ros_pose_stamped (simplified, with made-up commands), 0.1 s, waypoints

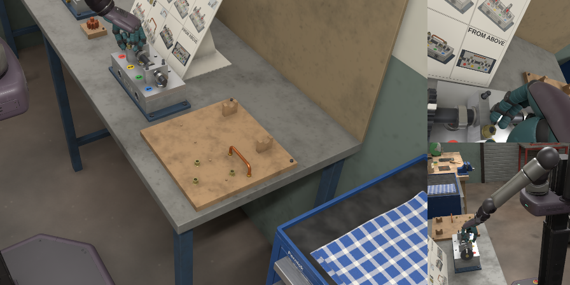R 501 171 116, -2 0 -100, 86 -52 -2, 22, tips 15 29 124, 23 67 126, 6 65 125, -10 40 66, -21 39 59. Base. Camera -11 -1066 971, 41 60 -69, 85 -53 3
pose: {position: {x: 0.5009, y: 0.1711, z: 0.1155}, orientation: {x: -0.871, y: -0.492, z: 0.009, w: 0.004}}
gripper: {position: 0.0219}
thumb: {thumb_x: 0.0147, thumb_y: 0.0291, thumb_z: 0.1242}
index: {index_x: 0.0225, index_y: 0.0672, index_z: 0.1261}
middle: {middle_x: 0.0060, middle_y: 0.0649, middle_z: 0.1249}
ring: {ring_x: -0.0095, ring_y: 0.0399, ring_z: 0.0661}
little: {little_x: -0.0214, little_y: 0.0392, little_z: 0.0591}
base: {forward: 0.0000, left: 0.0000, turn_left: 0.000}

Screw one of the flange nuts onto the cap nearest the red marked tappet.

pose: {position: {x: 0.5012, y: 0.1765, z: 0.1181}, orientation: {x: -0.672, y: -0.741, z: 0.004, w: 0.000}}
gripper: {position: 0.0204}
index: {index_x: 0.0233, index_y: 0.0627, index_z: 0.1250}
middle: {middle_x: 0.0064, middle_y: 0.0654, middle_z: 0.1249}
ring: {ring_x: -0.0095, ring_y: 0.0398, ring_z: 0.0661}
little: {little_x: -0.0207, little_y: 0.0393, little_z: 0.0586}
base: {forward: 0.0001, left: -0.0001, turn_left: 0.000}
